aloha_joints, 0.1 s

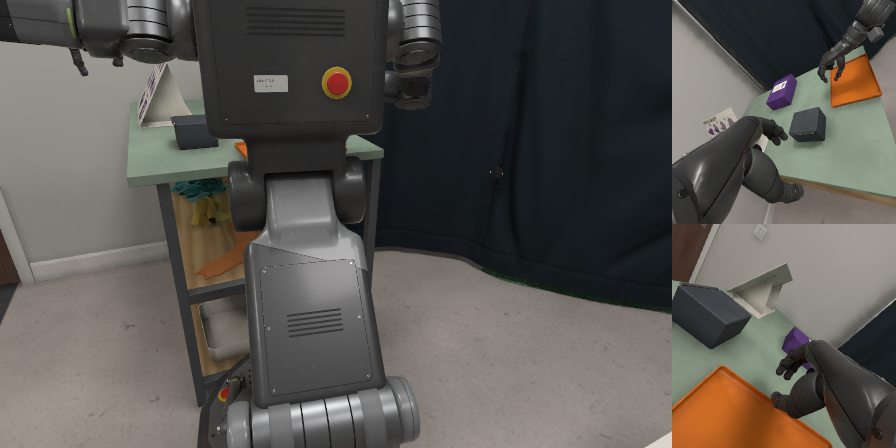R joints 66 27 -84 122 6 -79 76, 462 21 901, 39 13 -91, 86 30 41, 24, tips 15 27 124, 24 66 125, 7 67 125, -10 40 66, -22 39 60. L joints 68 98 -52 107 125 -62 -40, 388 409 1052, 13 -12 -98, -69 70 -18, 70, tips 15 -5 125, 24 -89 125, 6 -89 126, -10 -40 66, -21 -39 60. Torso joints 268. Base. Camera -722 87 1148, 87 -20 -44, -22 -98 2
[1.178, 1.714, -0.913, 1.865, 2.185, -1.079, -0.693, 0.72, 0.015, -0.005, 0.125, 0.024, -0.089, 0.125, 0.006, -0.089, 0.126, -0.010, -0.040, 0.066, -0.021, -0.039, 0.060, 1.149, 0.468, -1.466, 2.132, 0.113, -1.386, 1.320, 0.25, 0.015, 0.027, 0.124, 0.024, 0.066, 0.125, 0.007, 0.067, 0.125, -0.010, 0.040, 0.066, -0.022, 0.039, 0.060, 0.268, 0.000, 0.000, 0.000]

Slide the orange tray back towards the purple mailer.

[1.179, 1.714, -0.912, 1.866, 2.186, -1.080, -0.691, 0.72, 0.015, -0.005, 0.125, 0.024, -0.089, 0.125, 0.006, -0.089, 0.126, -0.010, -0.040, 0.066, -0.021, -0.039, 0.059, 1.132, 0.284, -1.495, 2.000, 0.048, -1.445, 1.359, 0.25, 0.015, 0.027, 0.124, 0.024, 0.066, 0.125, 0.007, 0.067, 0.125, -0.010, 0.040, 0.066, -0.021, 0.039, 0.060, 0.267, 0.000, 0.000, 0.000]
